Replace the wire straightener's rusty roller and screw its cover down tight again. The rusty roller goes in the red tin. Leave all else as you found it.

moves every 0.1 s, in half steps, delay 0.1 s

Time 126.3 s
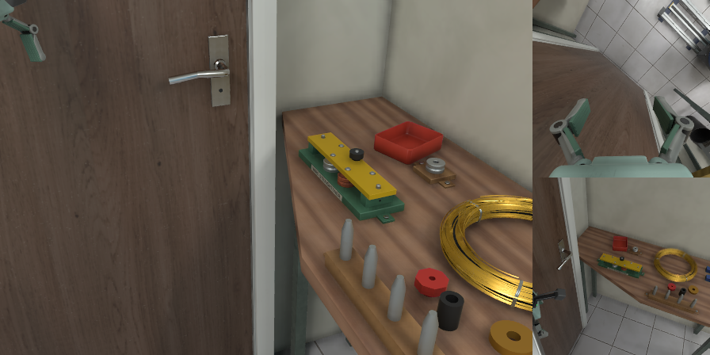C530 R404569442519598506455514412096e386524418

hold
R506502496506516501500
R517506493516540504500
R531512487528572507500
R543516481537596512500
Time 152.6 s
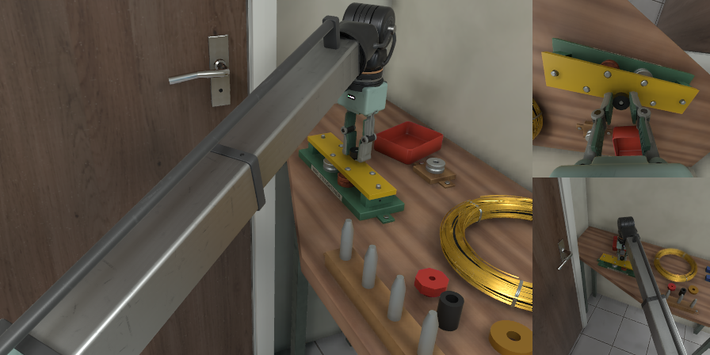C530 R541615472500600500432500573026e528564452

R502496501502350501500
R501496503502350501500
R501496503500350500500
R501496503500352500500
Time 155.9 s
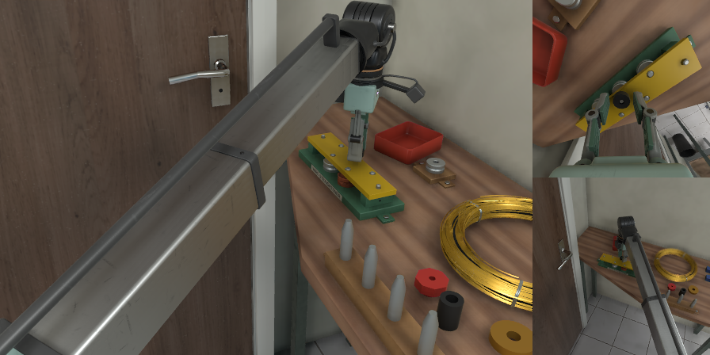C530 R541614473500600500459500409039e528563452

R500500500500646500500
R500500500500646500500
R500500500500648500500
R500500500500648500500
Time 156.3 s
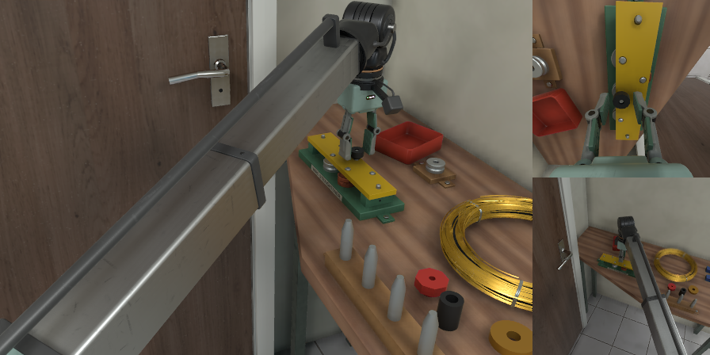C530 R541614473500600500405500468039e528563452

R500500500500646500500
R500500500500646500500
R500500500500646500500
R500502500500646500500
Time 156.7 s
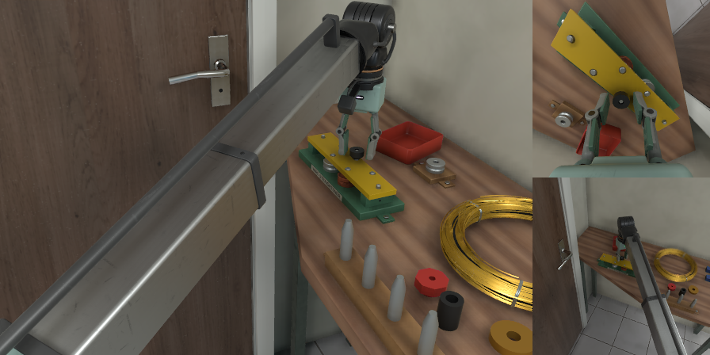C530 R541614473500600500412500548039e528563452

R500502500500646500500
R500502500500646500500
R500500500500648500500
R500500500500648500500
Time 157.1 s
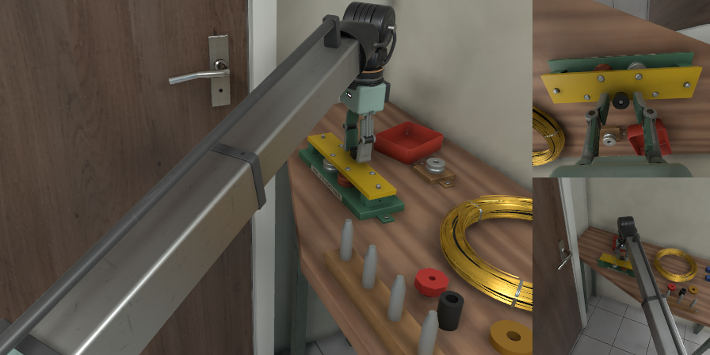C530 R541615473500600500476500597039e528564452

R500500500500648500500
R500500500501646498500
R500500500501646498500
R500500500500646500500
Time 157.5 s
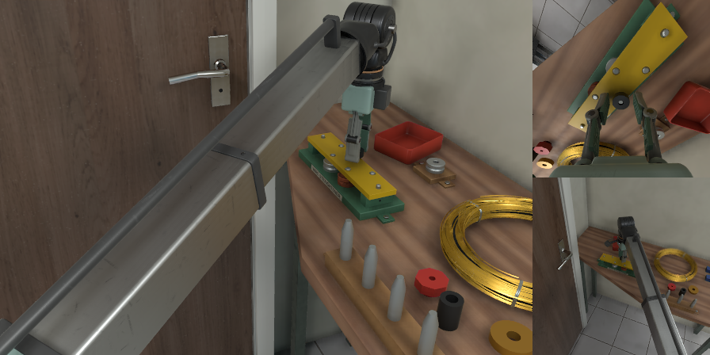C530 R541615473500600500555500583039e528564452

R500500500500646500500
R500500500500646500500
R500502500500646500500
R500500500500626500500
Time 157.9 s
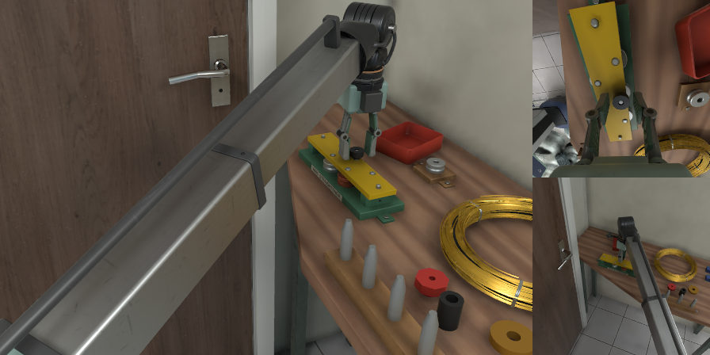C530 R541615473500600500596500526039e528564452

R500500500500592500500
R500500500500554500500
hold
hold
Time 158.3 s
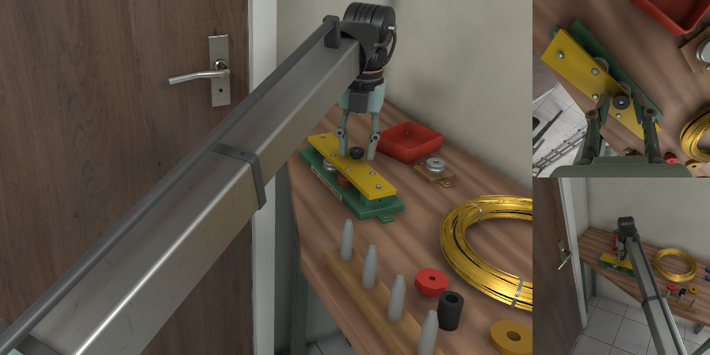C530 R541615473500600500594500466039e528564452

hold
R500500500500500500461
hold
hold
hold
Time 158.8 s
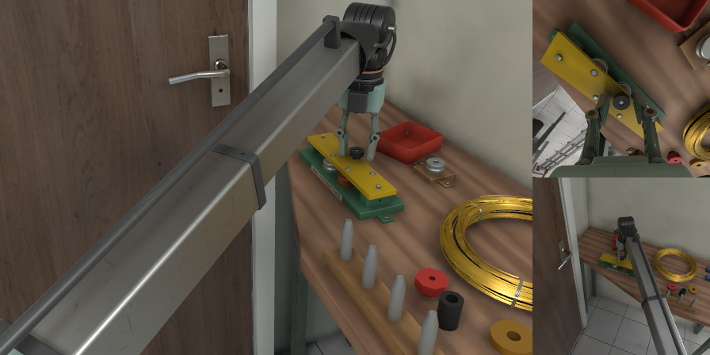C530 R541615473500600500593500464038e528564452

hold
hold
R500500500500474500500
R500500500500430500500
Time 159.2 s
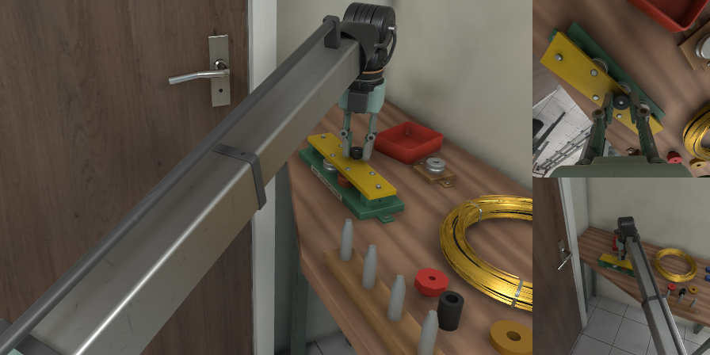C530 R541615473500600500593500464024e528564452

R500500500500388500500
R500498500500364500500
R500498500500356500500
R500498500500352500500
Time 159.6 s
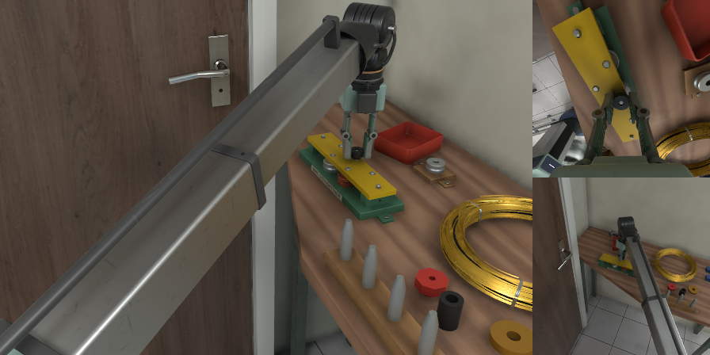C530 R541615473500600500600500503024e528564452

R500498500500352500500
R500498500500352500500
R500498500500352500500
R502498501500350500500
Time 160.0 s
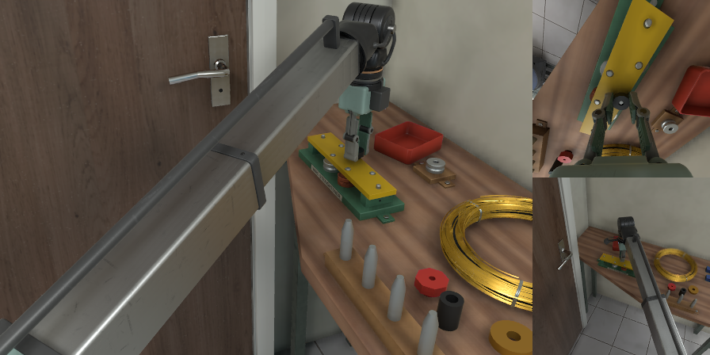C530 R541615472500600500557500582024e528564452

R502498501500350500500
R502498501500350500500
R502496501500352500500
R502496501500352500500
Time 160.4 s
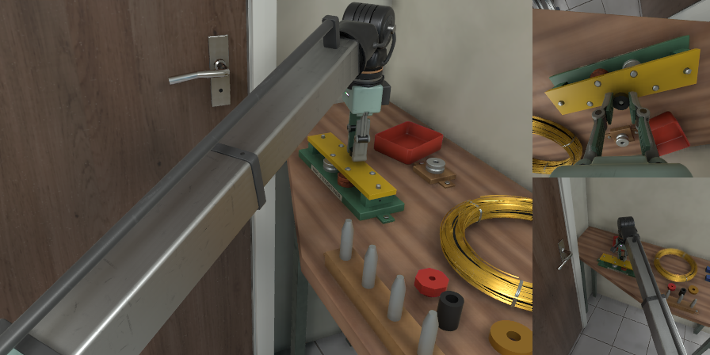C530 R541615472500600500477500597024e528564452

R502496501500352500500
R502496501500352500500
R502496501500352500500
R501496503500350500500
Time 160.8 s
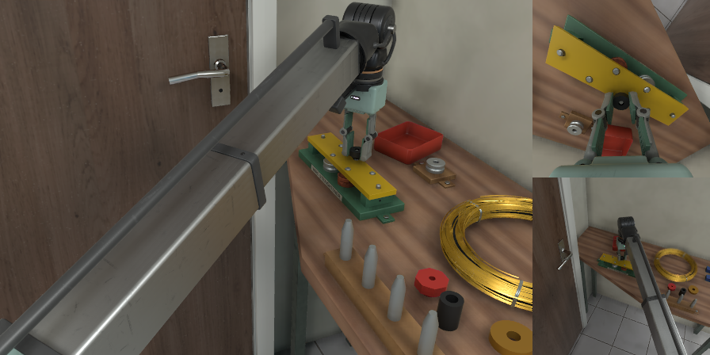C530 R541615472500600500418500557024e528564452

R501496503500350500500
R501496503500350500500
R501496503500352500500
R499494502500352500500
